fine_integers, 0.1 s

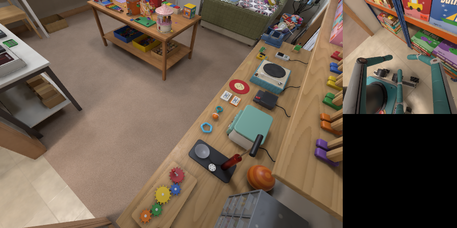R 201 217 632, -41 58 -71, 80 -15 -58, 50, tips 0 -31 200, 27 16 200, -27 16 200. Base. Camera -1132 1414 1661, -56 0 -83, -9 99 6
20079,21709,63166,-19299,-13505,94,4987,0,-3133,19972,2737,1581,19956,-2691,1552,19976,0,0,0

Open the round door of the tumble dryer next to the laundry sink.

25653,21833,62909,-21238,-4642,1435,4999,0,-3152,19975,2735,1620,19981,-2713,1574,19981,5,-9,0
